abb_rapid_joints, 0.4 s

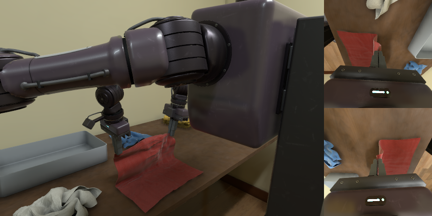R joints 92 50 -104 119 -66 -7 66, 419 -134 935, 10 18 -98, -99 -2 -10, 2. L joints 73 54 -81 122 -80 -12 66, 404 146 946, 10 -17 -98, 99 2 10, 1. Torso joints 772. Base. Camera -186 503 1271, 70 -67 -25, -69 -73 2
T_ROB_R: MoveAbsJ [92.0,49.6,-104.4,118.8,-66.4,-6.6,65.7], vmax, fine, tool0;
T_ROB_R: g_MoveTo 2.3;
T_ROB_L: MoveAbsJ [73.1,53.7,-80.5,121.9,-79.9,-12.4,65.5], vmax, fine, tool0;
T_ROB_L: g_MoveTo 0.9;
Set_torso [772.1];
Set_base [0.0,0.0,0.0];

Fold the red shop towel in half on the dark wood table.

T_ROB_R: MoveAbsJ [91.3,51.2,-105.1,122.3,-65.8,-9.5,66.9], vmax, fine, tool0;
T_ROB_R: g_MoveTo 0.0;
T_ROB_L: MoveAbsJ [81.5,55.8,-91.7,126.4,-73.8,-12.0,68.4], vmax, fine, tool0;
T_ROB_L: g_MoveTo 1.2;
Set_base [-0.1,0.0,0.0];
